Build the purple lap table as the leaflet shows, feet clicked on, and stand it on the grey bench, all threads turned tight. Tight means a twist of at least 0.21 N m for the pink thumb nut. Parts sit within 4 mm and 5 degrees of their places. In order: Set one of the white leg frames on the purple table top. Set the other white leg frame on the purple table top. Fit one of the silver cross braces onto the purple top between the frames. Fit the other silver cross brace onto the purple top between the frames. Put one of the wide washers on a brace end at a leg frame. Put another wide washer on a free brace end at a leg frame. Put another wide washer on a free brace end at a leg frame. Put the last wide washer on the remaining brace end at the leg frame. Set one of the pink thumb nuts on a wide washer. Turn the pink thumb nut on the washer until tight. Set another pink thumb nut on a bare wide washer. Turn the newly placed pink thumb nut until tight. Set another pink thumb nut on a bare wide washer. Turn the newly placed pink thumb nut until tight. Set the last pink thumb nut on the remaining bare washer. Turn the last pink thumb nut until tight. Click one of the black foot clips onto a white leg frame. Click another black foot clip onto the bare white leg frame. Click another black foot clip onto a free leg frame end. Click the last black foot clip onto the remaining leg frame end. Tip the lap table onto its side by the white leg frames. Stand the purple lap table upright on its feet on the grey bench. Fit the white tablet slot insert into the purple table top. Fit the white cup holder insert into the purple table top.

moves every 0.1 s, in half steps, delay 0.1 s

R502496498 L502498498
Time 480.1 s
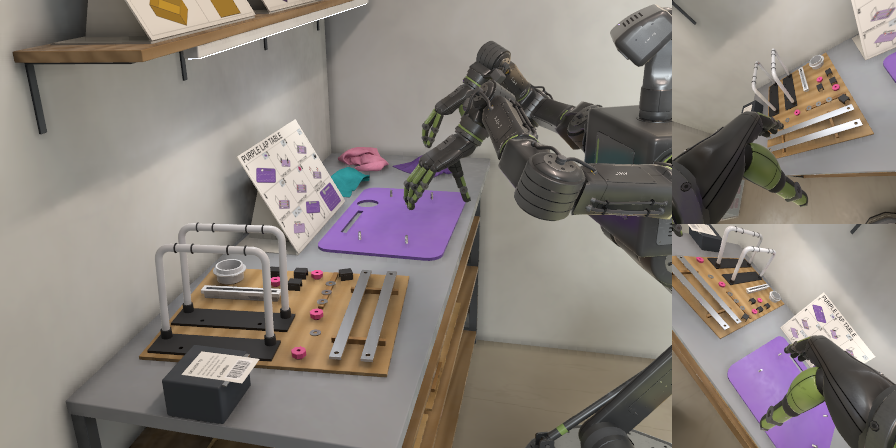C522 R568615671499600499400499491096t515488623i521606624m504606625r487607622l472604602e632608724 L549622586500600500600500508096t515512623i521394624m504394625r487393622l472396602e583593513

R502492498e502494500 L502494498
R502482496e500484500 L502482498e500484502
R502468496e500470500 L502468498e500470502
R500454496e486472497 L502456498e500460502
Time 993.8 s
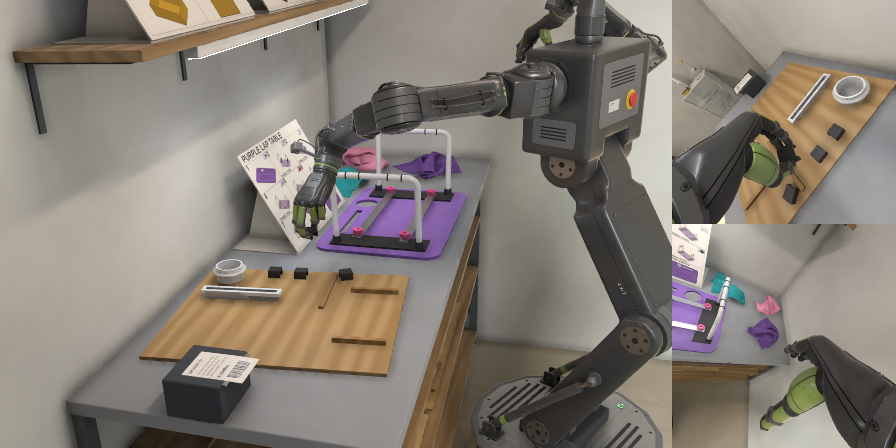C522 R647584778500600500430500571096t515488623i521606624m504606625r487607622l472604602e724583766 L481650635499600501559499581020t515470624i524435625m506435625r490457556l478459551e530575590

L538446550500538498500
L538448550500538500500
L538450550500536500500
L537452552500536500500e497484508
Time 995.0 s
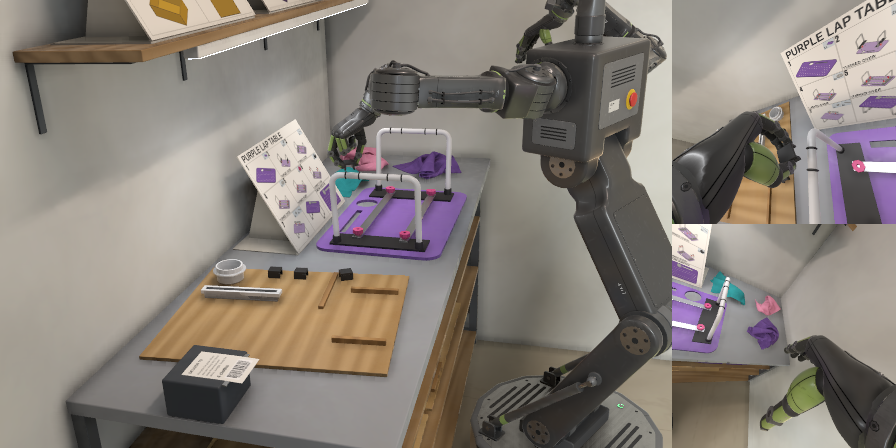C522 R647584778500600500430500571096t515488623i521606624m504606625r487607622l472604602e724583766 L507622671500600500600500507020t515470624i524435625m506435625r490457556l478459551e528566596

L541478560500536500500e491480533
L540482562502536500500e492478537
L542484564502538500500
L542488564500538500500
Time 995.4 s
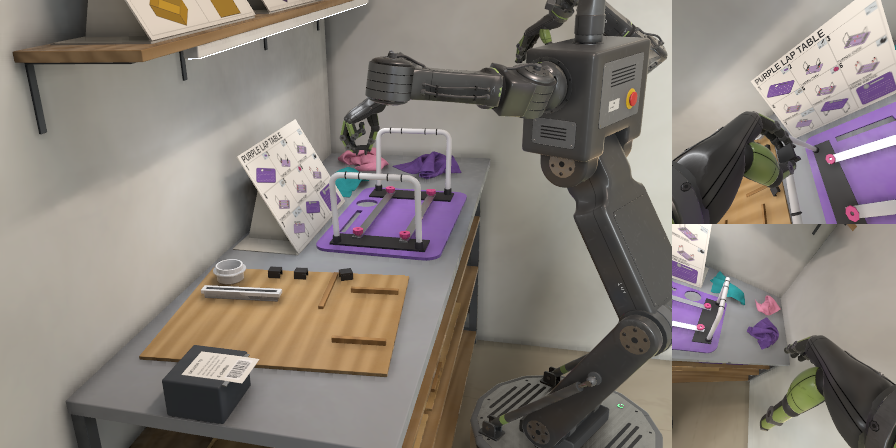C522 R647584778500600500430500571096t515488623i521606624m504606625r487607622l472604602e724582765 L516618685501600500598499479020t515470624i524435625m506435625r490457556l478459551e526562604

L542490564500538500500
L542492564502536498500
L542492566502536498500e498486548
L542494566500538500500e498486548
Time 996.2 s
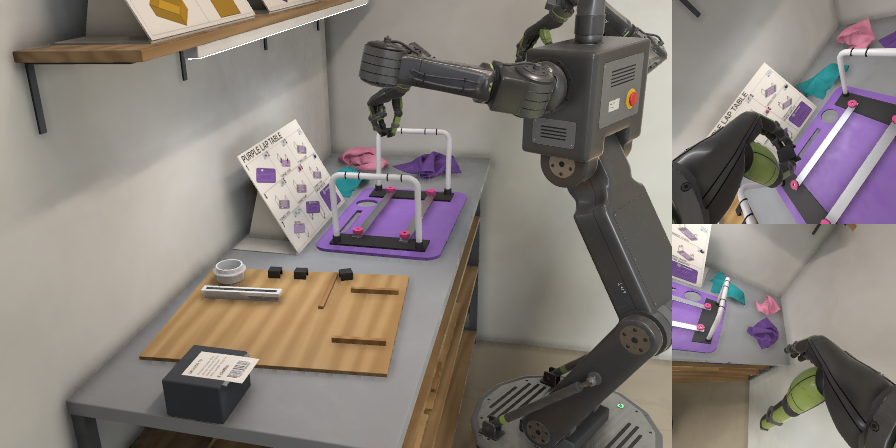C522 R647584778500600500430500571096t515488623i521606624m504606625r487607622l472604602e724582765 L535616716501600499570499429020t515470624i524435625m506435625r490457556l478459551e524558627

L542500568502538500500e505502555
L544502568500536498500e509500559
L544500568502536498500
L542500568502538500500
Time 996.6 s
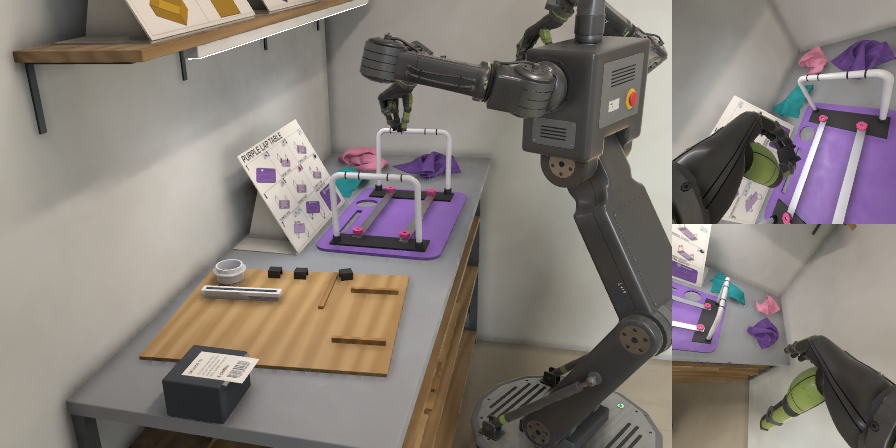C522 R647584778500600500430500571096t515488623i521606624m504606625r487607622l472604602e724582765 L544616732501600498547498412020t515470624i524435625m506435625r490457556l478459551e526558640

L542502566502538500500
L542504568502536500500
L542506568502536500500
L542504568502538500500
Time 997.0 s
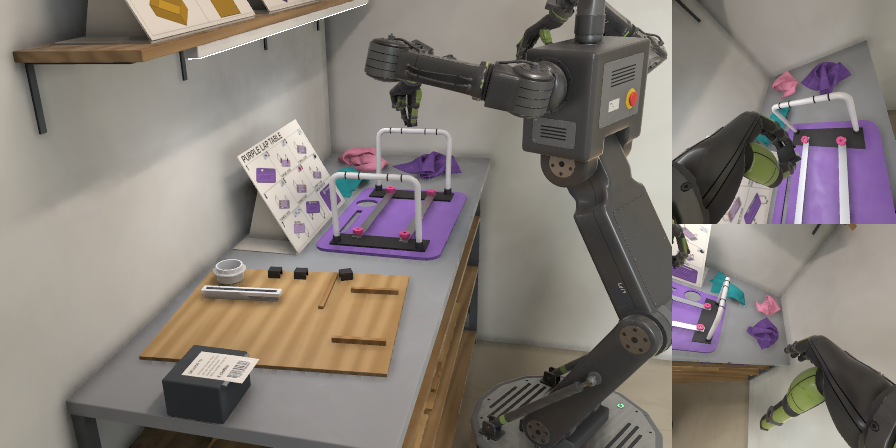C522 R647584778500600500430500571096t515488623i521606624m504606625r487607622l472604602e724582765 L554617748501600499520498402020t515470624i524435625m506435625r490457556l478459551e530562654

L542506568500538500500e532518569
L542506570502538500500e536524570
L542508570502536500500e542528570
L538514564502534500500
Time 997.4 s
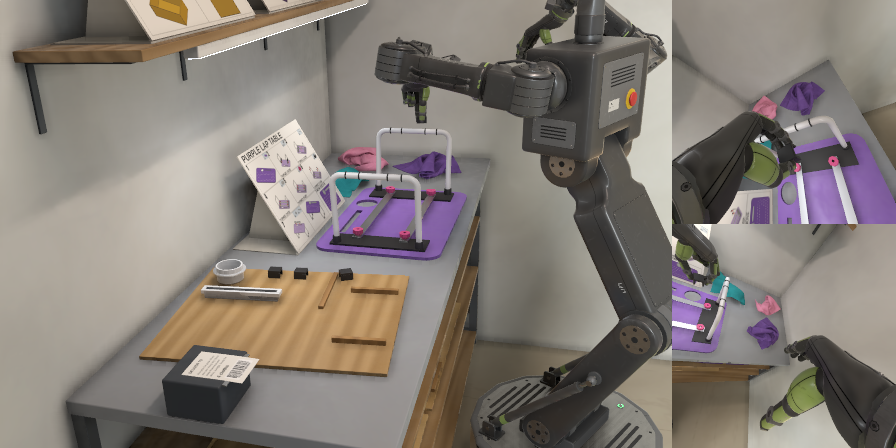C522 R647584778500600500430500571096t515488623i521606624m504606625r487607622l472604602e724583766 L564619764501600498490498400020t515470624i524435625m506435625r490457556l478459551e538567669

L533518555502530500500
L525520538502522500500t506463482l500499500
L514518521502514500500
L505514509
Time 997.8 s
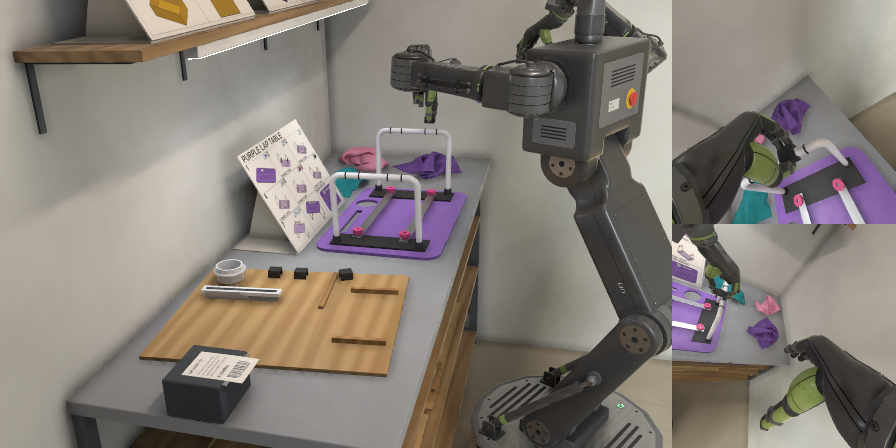C522 R647585778500600500430500571096t515488623i521606624m504606625r487607622l472604602e724583766 L570624775501600498471499404020t516470624i524435625m506435625r490457556l478458551e545574679

L502508502502502500500
L502504498
hold
hold
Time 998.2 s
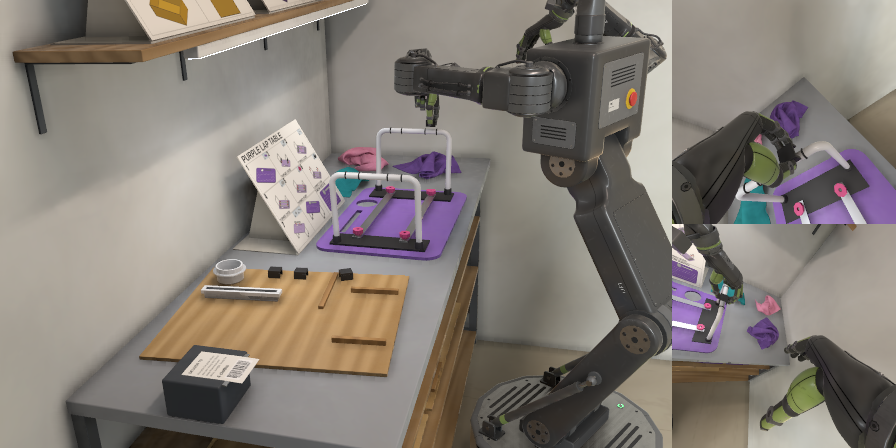C522 R647584778500600500430500571096t515488623i521606624m504606625r487607622l472604602e724583766 L571626777501600499469499405020t516470624i524435625m506435625r490457556l478458551e546575680

hold
hold
L498496496
L497496494
hold
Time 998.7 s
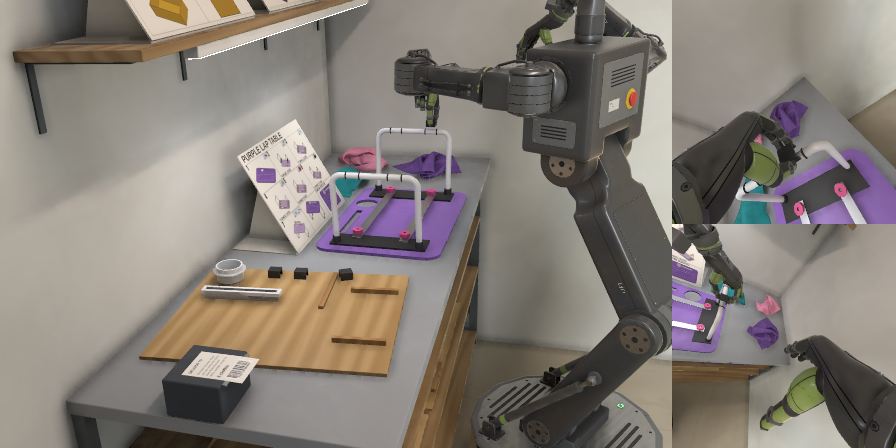C522 R647585778500600500430500571096t515488623i521606624m504606625r487607622l472604602e724583766 L571626776501600499469499405020t516470624i524435625m506435625r490457556l478458551e546575679

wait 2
L500500496
L503504494500500502500
L503508494
L500508496
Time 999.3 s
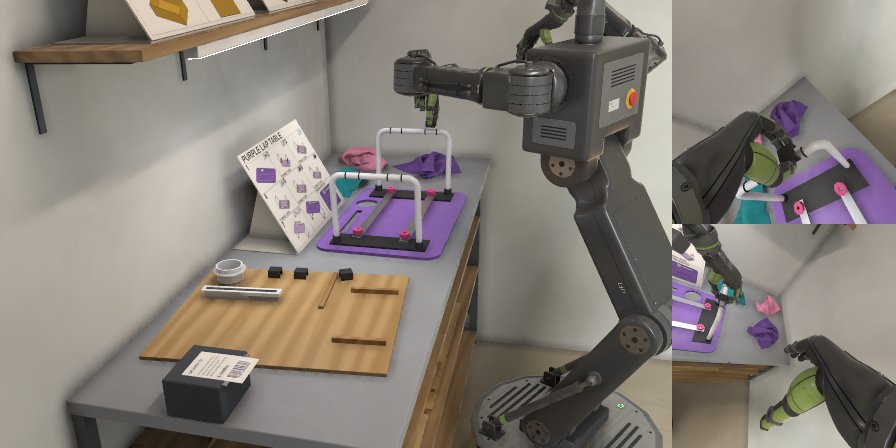C522 R647584778500600500430500571096t515488623i521606624m504606625r487607622l472604602e724583766 L571627776500600499469499405020t516470624i524435625m506435625r490457556l478458551e545575679

L500508496
L500508496
L500510498
L498510498
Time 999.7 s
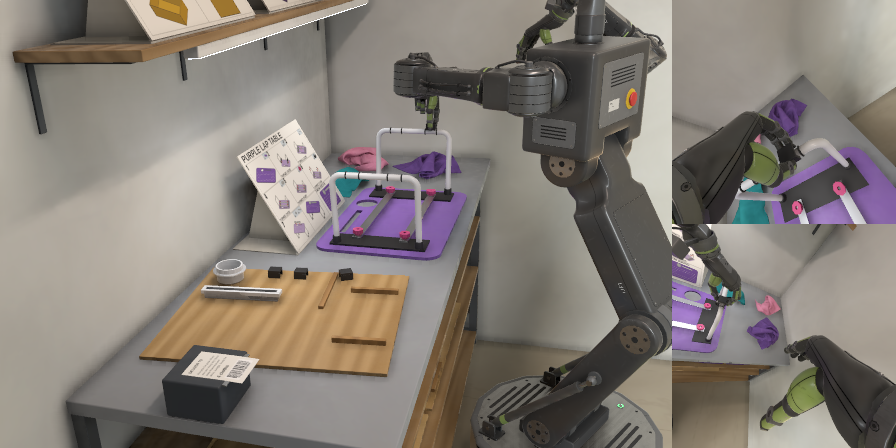C522 R647584778500600500430500571096t515488623i521606624m504606625r487607622l472604602e724583766 L571629776501600499469499405020t516470624i524435625m506435625r490457556l478458551e545577679

L500508496
L500508496
L500510496
L501510494
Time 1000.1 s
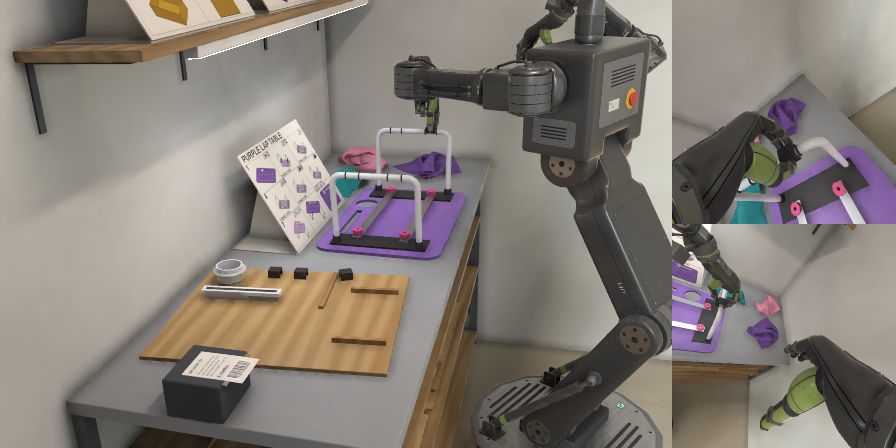C522 R647585778500600500430500571096t515488623i521606624m504606625r487607622l472604602e724583766 L571631776501600499469499405020t516470624i524435625m506435625r490457556l478458551e546578679

L501512494
L501516494
L501520494
L499524494
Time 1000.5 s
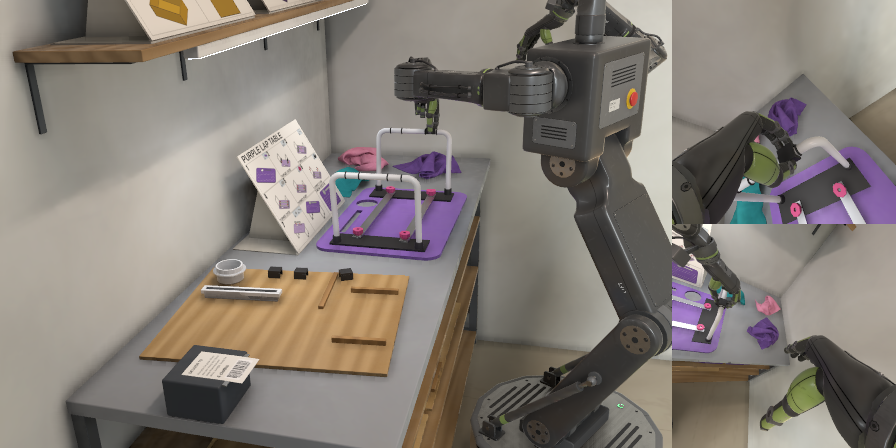C522 R647584778500600500430500571096t515488623i521606624m504606625r487607622l472604602e724583766 L571632776501600500469500405020t516469624i524435625m506435624r490457556l478458551e546579679

L499528494
L499534494t504463482i497521492
L499538494
L499542494e504512502
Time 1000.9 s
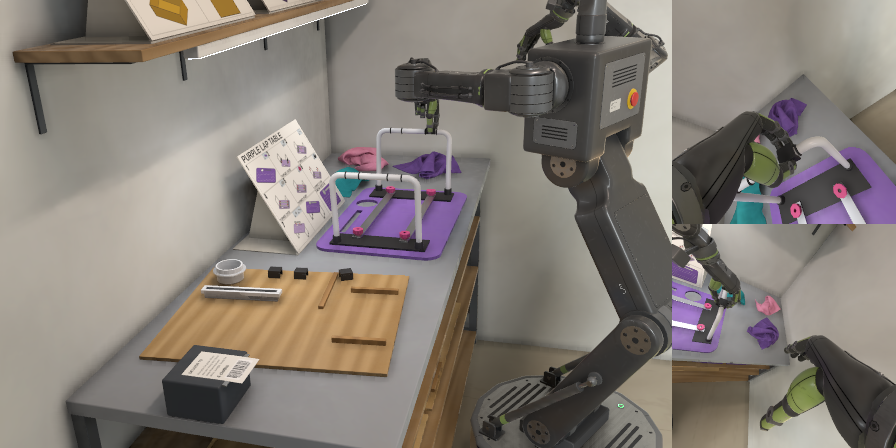C522 R647584778500600500430500571096t515488623i521606624m504606625r487607622l472604602e724583766 L571632776501600501469501405019t516470624i525436625m506435624r490457556l478458551e546579679

L499546494
L499548492496502502500
L498500502500500500500
hold
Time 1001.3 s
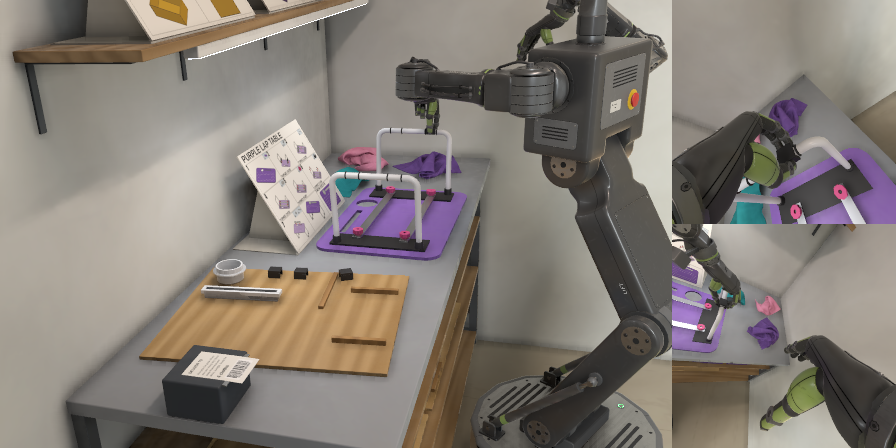C522 R647584777500600500430500571096t515488623i521606624m504606625r487607622l472604602e724583766 L571632776501600502469502405019t516470623i525436625m506435624r490457556l478458551e546578680

hold
hold
hold
hold
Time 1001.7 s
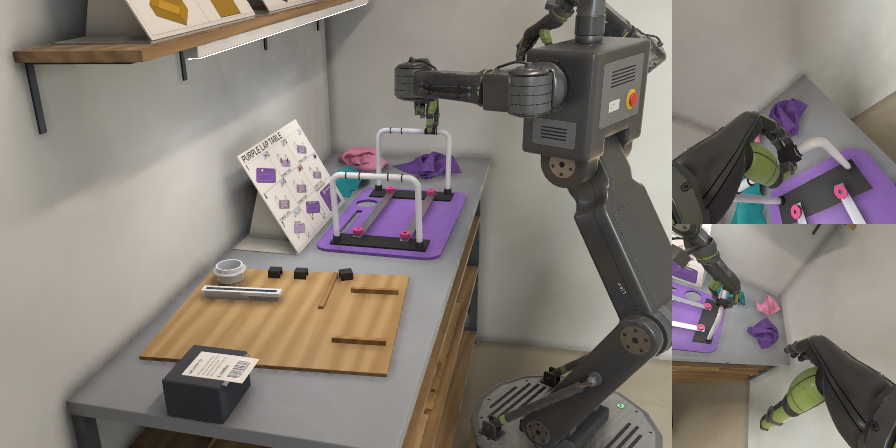C522 R647584778500600500430500571096t515488623i521606624m504606625r487607622l472604602e724583766 L571632777501600501469501405020t516471624i525436625m507436624r490457556l478458551e546578679

L498500496t502472489i497514495m499512495
L499498494498500500500t500491498i499504499m500504499
L499494494t500501500i500499500m500499500
L501490492498502500500t500504500i500497500m500497500
